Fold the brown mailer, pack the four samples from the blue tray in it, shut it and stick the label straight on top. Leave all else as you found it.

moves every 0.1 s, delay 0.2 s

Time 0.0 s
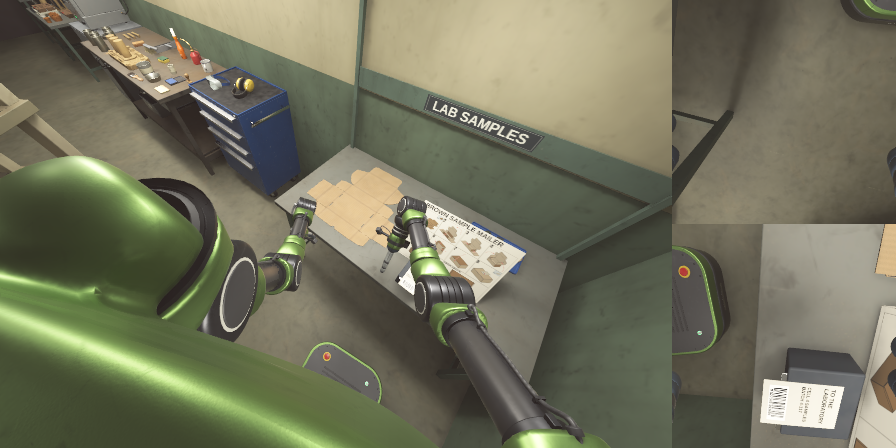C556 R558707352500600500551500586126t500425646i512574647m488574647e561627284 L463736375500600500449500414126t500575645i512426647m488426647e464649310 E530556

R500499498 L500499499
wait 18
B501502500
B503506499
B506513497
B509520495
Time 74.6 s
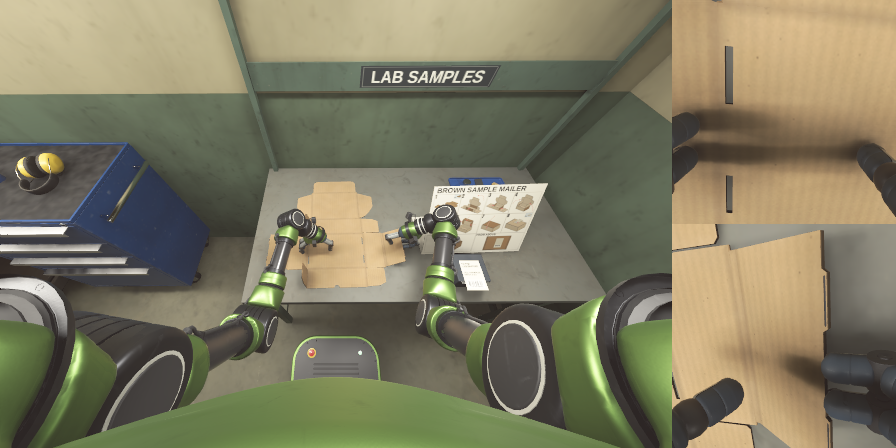C558 R564709356477597503597523503042t500469629i512528629m488528629e566653273 L482718355500600501600500502099t500556646i512440646m488438646e450654270 E500558

R509490501497500500500i500504512m500501513
R523495502497500503500t500496503i500509503m500497507
R529500502498500506500i500508499m500501502
R526507501499500509500i500507498m500505498
R521513500499500509500m500505496
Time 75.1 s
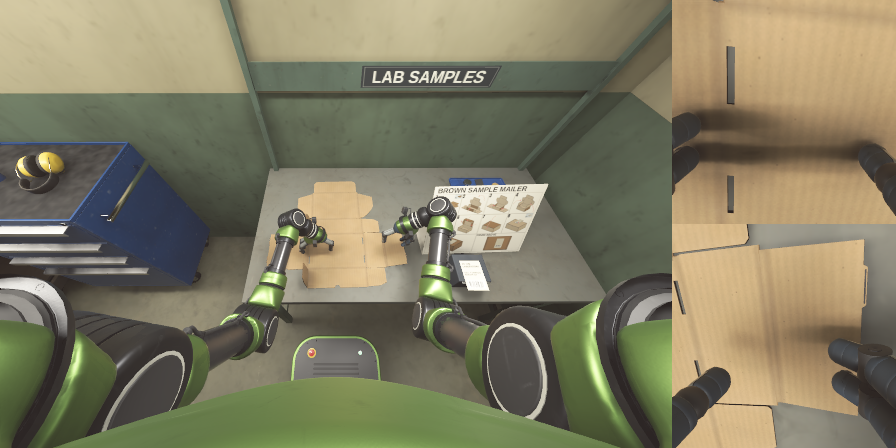C558 R563702356482598501598518502063t500457644i512537649m488538650e566653273 L483718355500600500600500501099t500556646i512441646m488439646e451654270 E500558

R514518500m500504496
R507522499500500504500
R502524500
R499526500
R499522500
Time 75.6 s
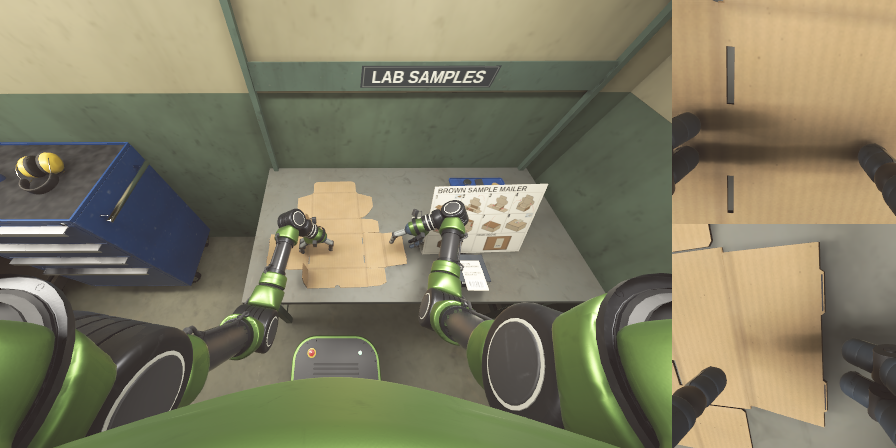C558 R571707356472596499596528502072t500455645i512544647m488543647e570651277 L482718355500600501600500502099t500556646i512441646m488439646e451654269 E500558

R499514499
R500506499500500499500
hold
hold
hold
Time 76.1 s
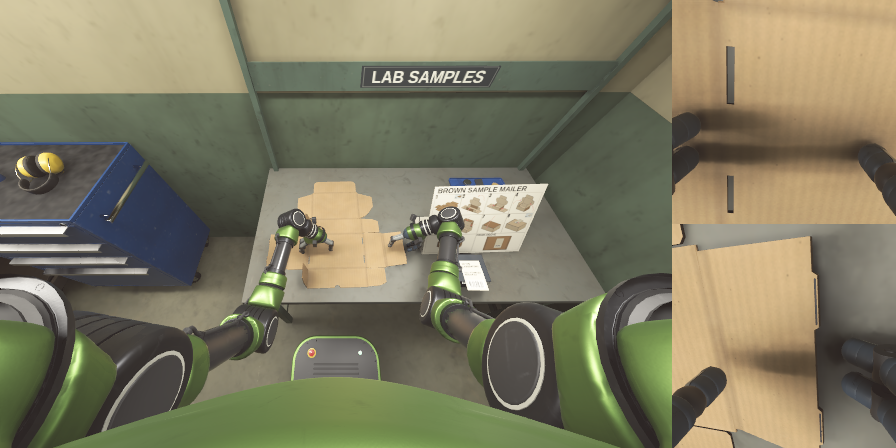C558 R571714356472596500596528502072t500455645i512544647m488544647e571651278 L482718355500600501600500502099t500556646i512441646m488439646e451654269 E500558

R492502501
R485504501
R478503501
R476499500
R479488500
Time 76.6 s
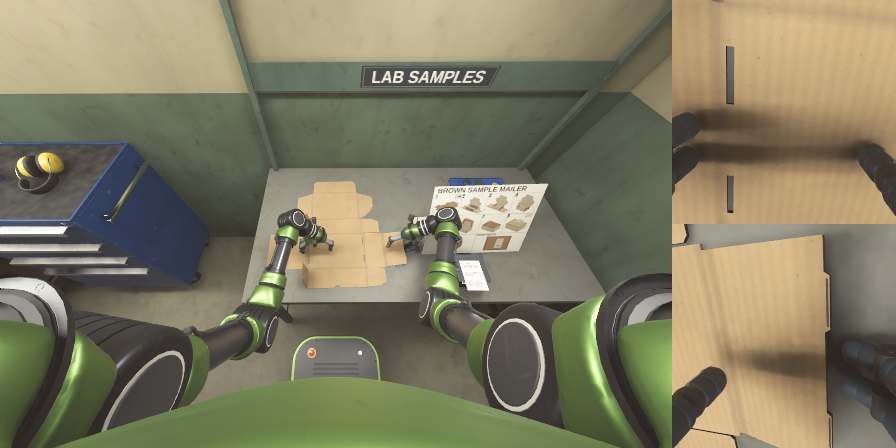C558 R569715356472596499596528502072t500455645i512544647m488544647e570651278 L482718355500600501600500502099t500556646i512441646m488439646e451654269 E500558

R483476500
R483463500500500498500
R479455499500500496500
R472452499500500494500
R465453499500500493500
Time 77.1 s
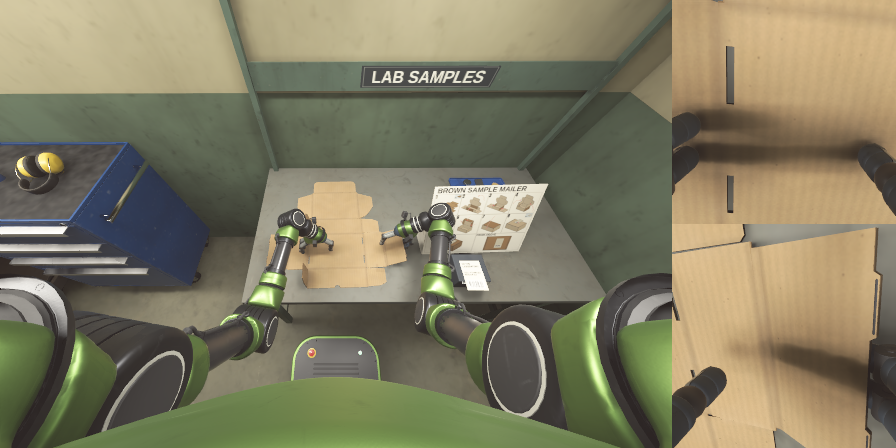C558 R560708356473596499596527502073t500455645i512544647m488544646e567652275 L482718355500600501600500502099t500556646i512441646m488439646e451654269 E500558

R457456498500500493500i500499499
R451460498500500492500
R448465498500500493500m500499500
R447470498500500495500
R448476498500500497500
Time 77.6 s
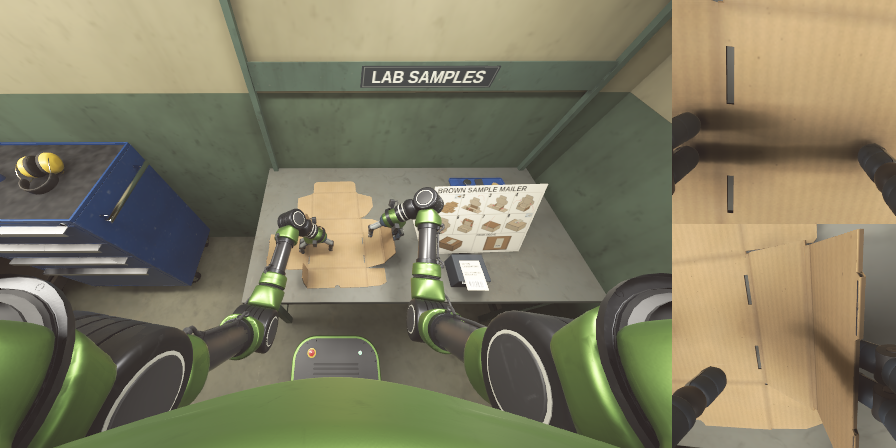C558 R545690356484599500599516502073t500455645i512545646m488545647e561653272 L482718355500600501600500502099t500556646i512441646m488439646e451654269 E500558

R455480498501500499500m500498500
R485478498504500500500
R517474501508500501500t500504495m500495495
R535477512509500501500t500512484m500499500
R535486526508500500500t500512485m500501501
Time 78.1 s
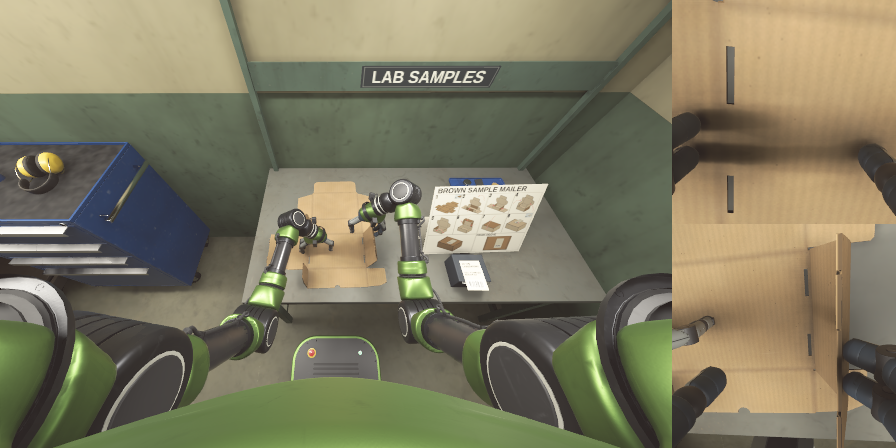C558 R530680355488599502599512502072t500455645i512544646m488544646e556653273 L483718355500600501600500502099t500556646i512441646m488439646e451654269 E500558

R524498543506500499500t500507494i500497499m500498499
R514507556504500498500t500505503i500488495m500488493
R508514562503500497500t500502498i500493490m500493490
R506519560503500497500i500490486m500491487
R507531547500500498500t500500495m500500493
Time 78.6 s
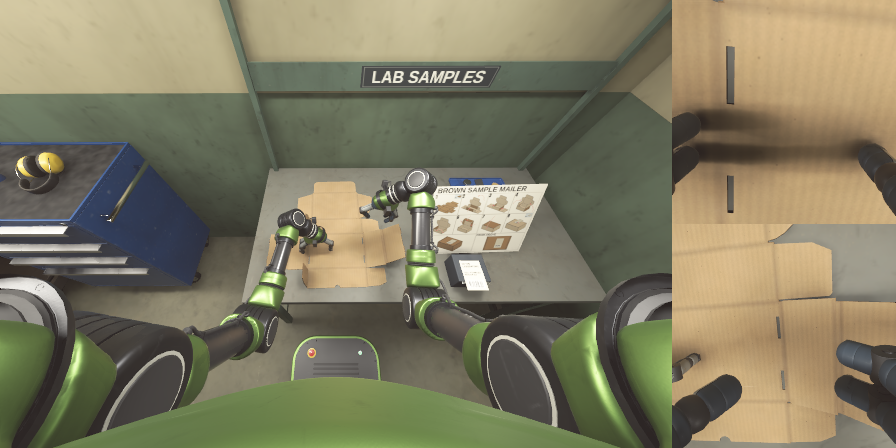C558 R540676367488599511599512503055t500467633i512540645m488539643e559651280 L482718355500600501600500502099t500556646i512441646m488439646e451654270 E500558

R508544531498500499500i500498494m500498494
R510557517495500500500t500503499i500502501m500501501
R510564508494500501500t500501500i500500499m500498498
R510566503493500501500t500499500i500499499
R509564501493500501500t500499500
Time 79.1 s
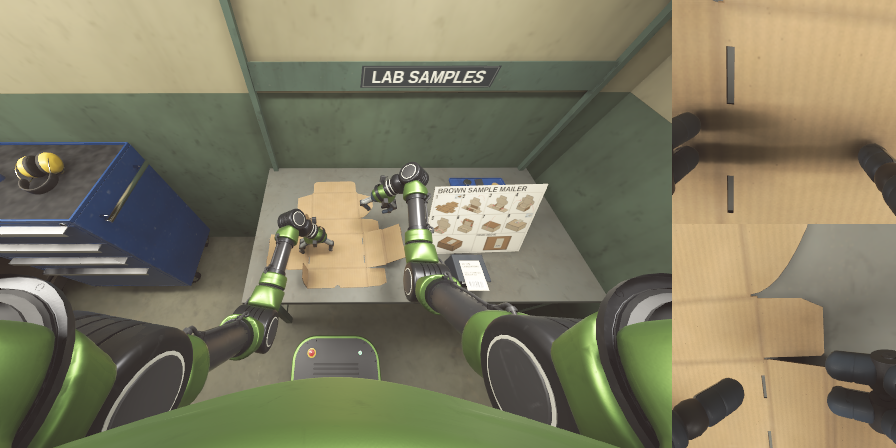C558 R544692385490599508599510503045t500470629i512532632m488532632e561644294 L483718355500600501600500502099t500556646i512441646m488439646e451654269 E500558

R506557500495500500500t500499500
R504548500496500500500
R501532499
hold
hold
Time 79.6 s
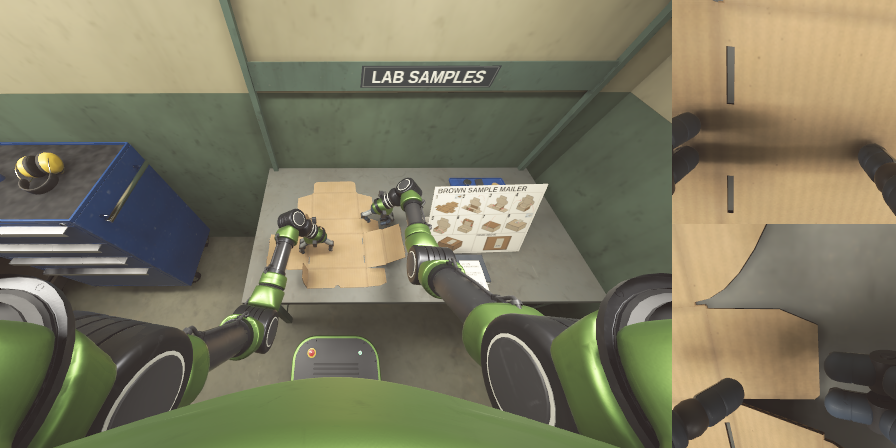C558 R546716386489599500599511503044t500469629i512530631m488530630e563637303 L482718354500600501600500502099t500556646i512441646m488439646e451654269 E500558

hold
hold
R499507498500501499500
R498513497
R496515497
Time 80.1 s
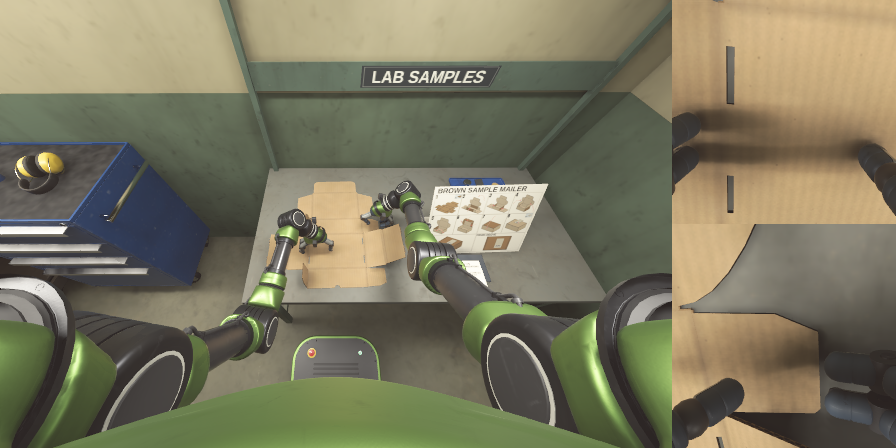C558 R546719385489599500599511502044t500469629i512530630m488530630e563635305 L483718355500600501600500502099t500556646i512441646m488439646e451654269 E500558

R494511498
R491506499
R489503499500500502500
R489502499500500505500m500499501
R491502499500499508500i500498501
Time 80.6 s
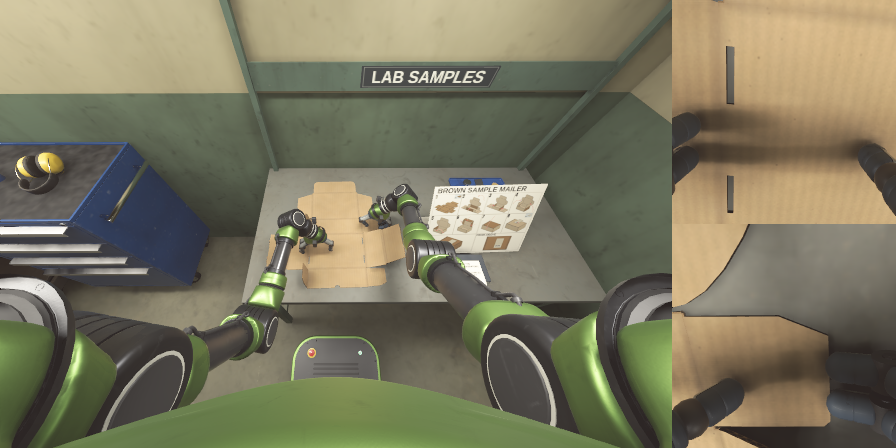C558 R545722385490600500599510501045t500469629i512531630m488531630e562635307 L482718355500600501600500502099t500556646i512441646m488439646e451654269 E500558

R493501498500499510500i500496501m500495501
R494501498500499511500i500494501
R496500498i500493501m500493501
R497498498i500492501m500492501
R497496498499500503500i500491500m500491500
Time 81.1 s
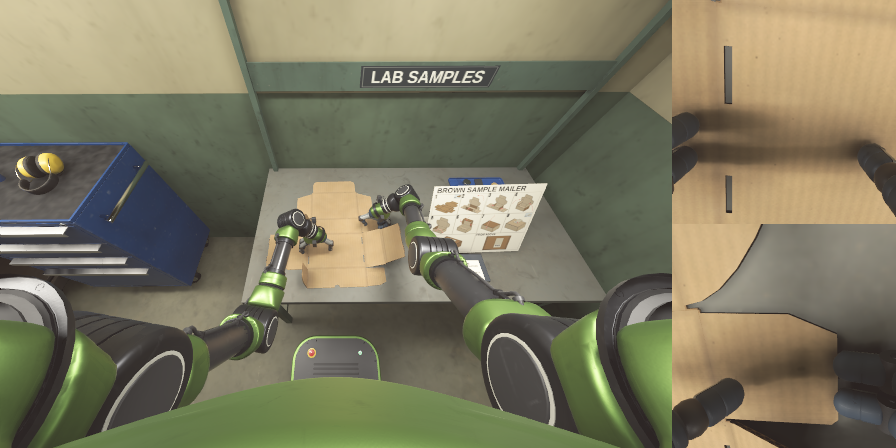C558 R543721386481598500598519502049t500469629i512535631m488535630e563633308 L482718355500600501600500502100t500556646i512440646m488438646e450654270 E500558

R496494498i500491500m500490500
R495489498i500490499m500490499
R494486498i500490498m500489498
R493488497i500490497m500489497
Ri500490496
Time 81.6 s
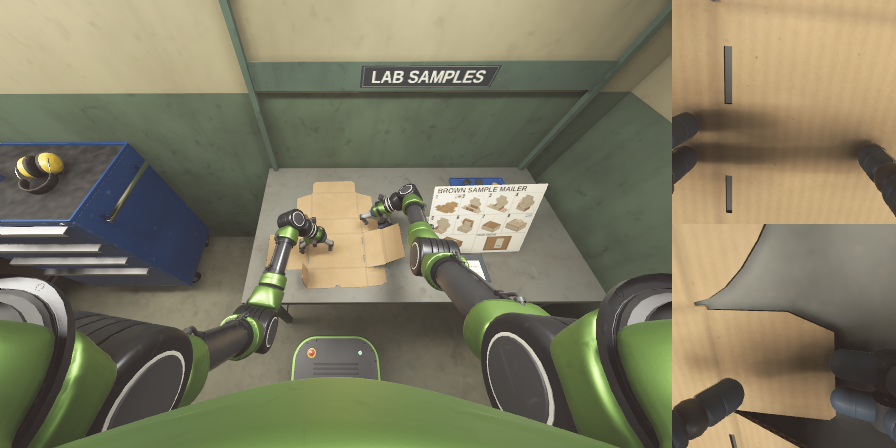C558 R544719385478598500598522502047t500469629i512533633m488533633e564634307 L482718354500600500600500502100t500556646i512440646m488438646e450654269 E500558

Ri500489496m500489496
Rm500489496
R494501497i500490496m500489496
Ri500490496
Rm500489497
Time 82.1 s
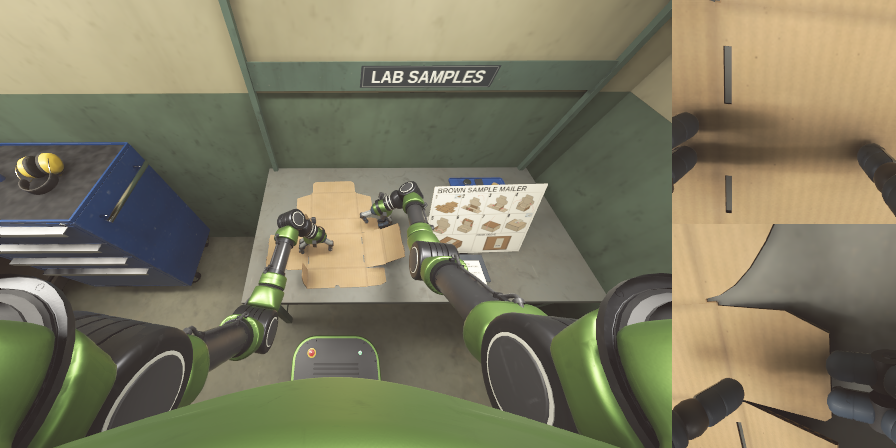C558 R543716385478598500598522502045t500469629i512531631m488531631e563635305 L482718354500600501600500502100t500556646i512440646m488438646e450654269 E500558

hold
R491497497500500500500
R487487497500500499500
R480478497500500498500i500491498
R472472496500500497500
